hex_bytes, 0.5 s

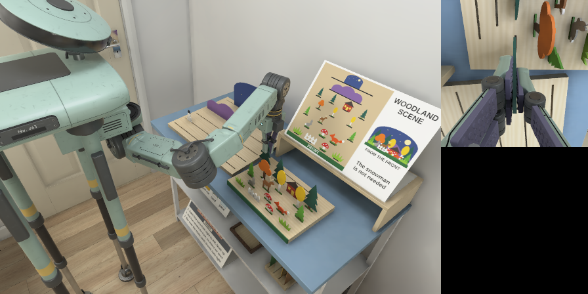R 170 686 833, -1 100 0, -81 -1 -59, 2. Base. Camera 824, 1 63 77, 100 -1 0

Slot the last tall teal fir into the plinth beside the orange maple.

84081689A800800800FFA800800800
